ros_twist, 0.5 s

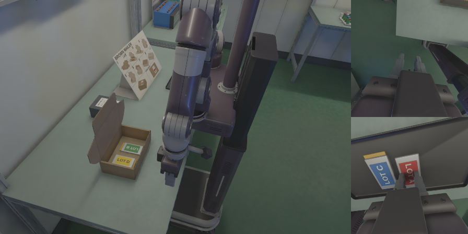R 218 -573 807, 0 1 -100, 1 -100 -1, 26. L 54 453 1067, 0 2 -100, -1 -100 -2, 30. Base. Camera -23 838 1679, 15 -72 -68, -96 -27 6

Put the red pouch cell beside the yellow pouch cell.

right_twist: {linear: {x: 0.001, y: -0.008, z: 0.022}, angular: {x: 0.00, y: 0.00, z: 0.00}}
right_gripper: {position: 0.066}
left_twist: {linear: {x: 0.000, y: -0.001, z: 0.000}, angular: {x: 0.00, y: 0.00, z: 0.00}}
left_gripper: {position: 0.030}
cmd_vel: {linear: {x: 0.000, y: 0.000}, angular: {z: 0.000}}
